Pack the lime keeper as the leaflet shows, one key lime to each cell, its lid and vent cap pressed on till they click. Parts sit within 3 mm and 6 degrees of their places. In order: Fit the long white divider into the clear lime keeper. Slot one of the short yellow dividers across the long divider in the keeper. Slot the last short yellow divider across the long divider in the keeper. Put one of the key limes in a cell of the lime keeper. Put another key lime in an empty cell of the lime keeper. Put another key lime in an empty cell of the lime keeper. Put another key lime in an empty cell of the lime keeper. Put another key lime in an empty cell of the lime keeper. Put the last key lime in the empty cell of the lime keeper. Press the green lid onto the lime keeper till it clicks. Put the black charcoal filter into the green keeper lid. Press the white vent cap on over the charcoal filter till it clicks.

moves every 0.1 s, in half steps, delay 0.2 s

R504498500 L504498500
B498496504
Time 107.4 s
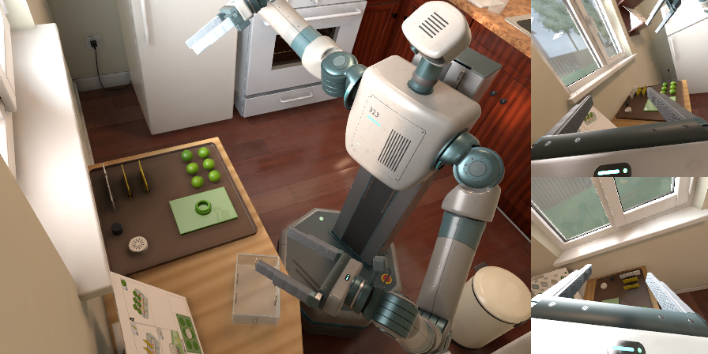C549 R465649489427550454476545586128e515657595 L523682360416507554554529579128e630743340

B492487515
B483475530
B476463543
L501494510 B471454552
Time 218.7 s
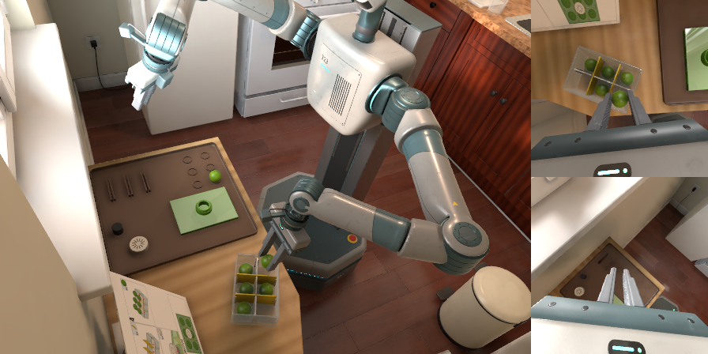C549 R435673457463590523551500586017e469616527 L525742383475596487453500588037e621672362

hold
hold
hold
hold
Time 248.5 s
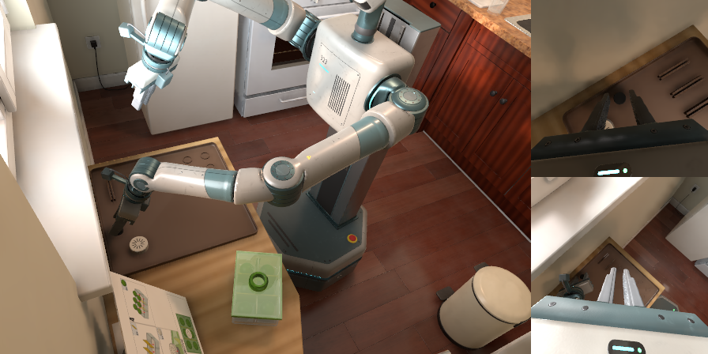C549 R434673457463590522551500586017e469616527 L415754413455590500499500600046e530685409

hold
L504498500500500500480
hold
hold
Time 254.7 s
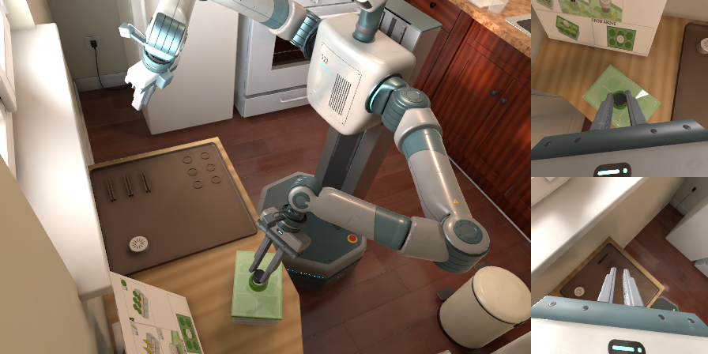C549 R435673457463590523551500586017e469616527 L519733368468590469429500571028e621670362

L500518502
L500510502
hold
hold
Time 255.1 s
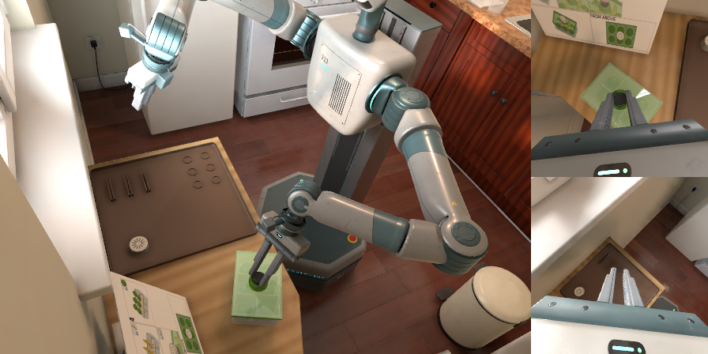C549 R435674457463590523551500586017e469616527 L519737368468590469429499570028e621672362

hold
hold
L500498504500500500516
hold
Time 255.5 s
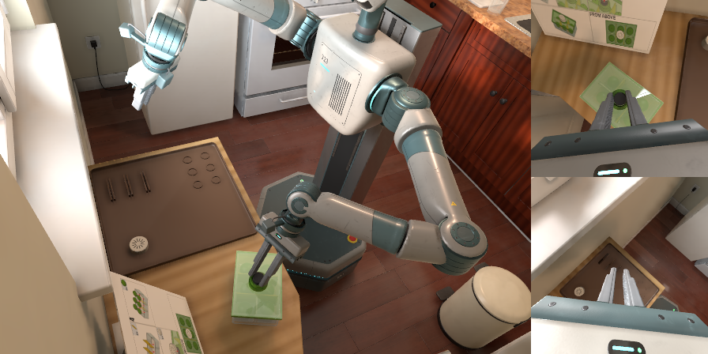C549 R435673457463590523551500586017e469616527 L519738368468590469429499570028e621672362

hold
hold
L502496502
L502488502
L498480504
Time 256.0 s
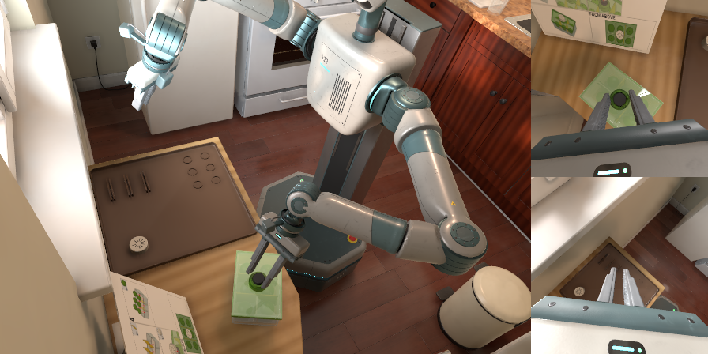C549 R435673457463590523551500586017e469616527 L519738368468590469429499570044e620672362

L485470509e480482498
L469466515500502500506
L444474525
L421488535500504498507
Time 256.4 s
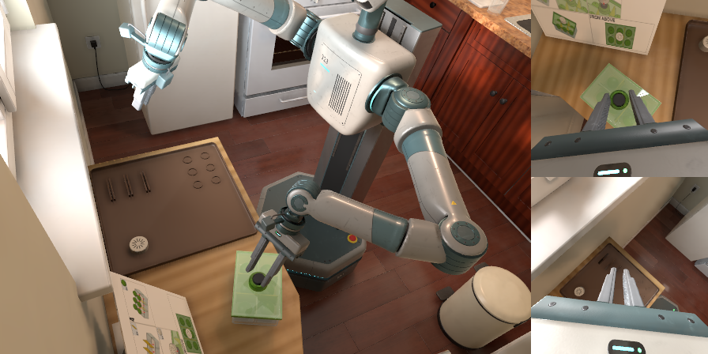C549 R435673457463590523551500586017e469616527 L518735369468590469429499571044e620671362

L398506544498506498500
L383518550498508500505
L375526554498508500500
L373528556500508502506e371518529
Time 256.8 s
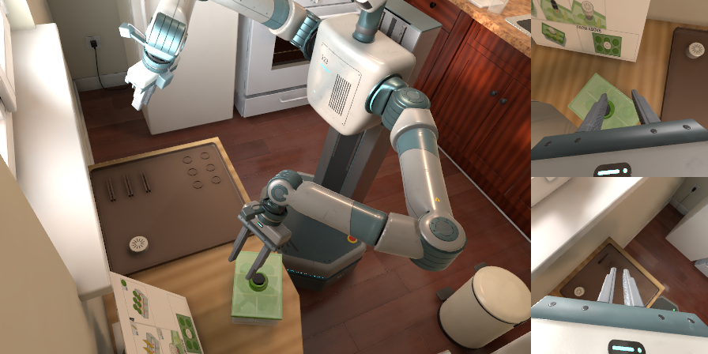C549 R435673457463590523551500586017e469616527 L505734374468590470431500572061e608670362

L373528556500508500500e368514537
L373528556500508502505e372518543
L373528556500508502500e373518550
L373528556500508502500
